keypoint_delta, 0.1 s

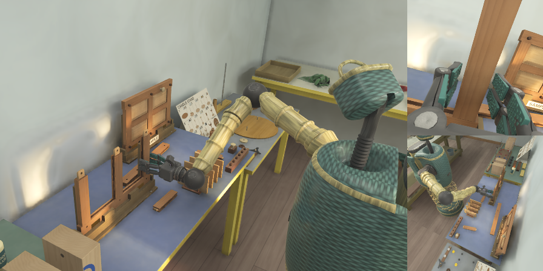R -172 835 1324, -89 0 46, 46 0 89, 56. Base. Camera 995, 4 46 89, 100 -8 0

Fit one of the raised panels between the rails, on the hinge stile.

R502500498 B500500500
